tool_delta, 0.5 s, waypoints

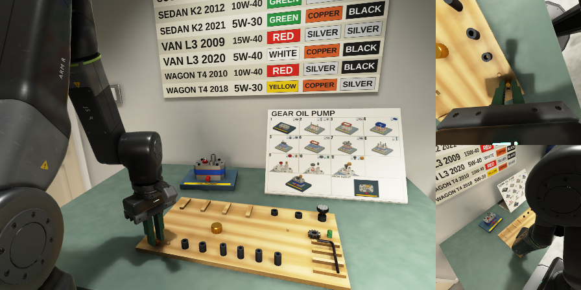R -170 376 520, 0 100 0, -64 0 -76, 14. Base. Camera 410, -1 28 96, 100 5 0

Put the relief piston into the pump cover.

R498493468500500500486 B500500500
